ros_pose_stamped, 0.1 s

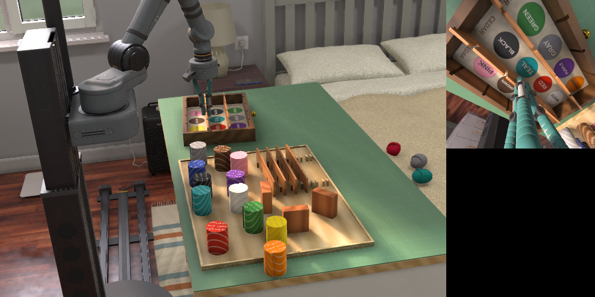R 409 265 45, 0 0 -100, 99 -11 0, 9. Base. Camera 157 -1715 861, 14 89 -44, 98 -18 -5
pose: {position: {x: 0.4088, y: 0.2648, z: 0.0451}, orientation: {x: 0.746, y: 0.666, z: 0.000, w: 0.003}}
gripper: {position: 0.0090}
base: {forward: 0.0000, left: 0.0000, turn_left: 0.000}

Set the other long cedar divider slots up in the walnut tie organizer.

pose: {position: {x: 0.4089, y: 0.2649, z: 0.0451}, orientation: {x: 0.746, y: 0.666, z: 0.001, w: 0.003}}
gripper: {position: 0.0222}
